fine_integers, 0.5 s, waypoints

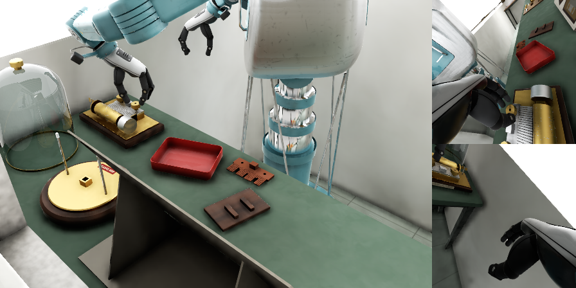R 323 -89 95, 0 0 -100, 100 0 0, 55, tips 15 12 124, 21 82 126, 4 82 125. L 411 231 82, 0 0 -100, 98 18 0, 24, tips 15 -26 124, 24 -66 125, 6 -65 125. Base. Camera -24 1140 617, 19 -80 -57, -98 -22 -1
32299,-8890,9472,-22208,-22211,7,5476,1522,1213,12423,2108,8182,12562,417,8197,12536,41075,23074,8193,-20146,-24063,-11,2412,1451,-2603,12434,2449,-6576,12513,591,-6455,12500,0,0,0

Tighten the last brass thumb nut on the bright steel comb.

32274,-8902,9468,-22213,-22212,12,5523,1528,1143,12440,2105,8259,12568,417,8218,12540,41046,23086,8561,-5378,-30908,36,3148,1467,-2321,12429,2450,-6984,12514,590,-6987,12497,-2,-3,0
